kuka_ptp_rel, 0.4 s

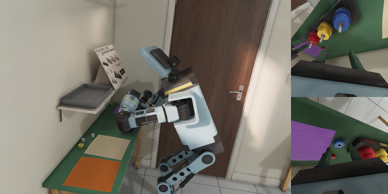R joints 18 36 13 130 53 -88 -17, 411 -340 38, 41 29 -86, -57 82 0, 52. L joints 101 12 -78 112 53 -83 48, 453 -85 144, 34 -37 -87, 73 68 -1, 62. Torso joints 371. Base. Camera 162 1384 804, 10 -94 -33, -99 -13 9

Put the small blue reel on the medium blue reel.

R: PTP_REL {A1 0.74, A2 -1.00, A3 -2.39, A4 -1.93, A5 -2.05, A6 1.66, A7 -0.71}
R: GRIP(47.4)
L: PTP_REL {A1 -1.71, A2 11.03, A3 1.66, A4 4.52, A5 -0.99, A6 0.07, A7 3.00}
L: GRIP(60.0)
SET_torso({t1 -0.8})
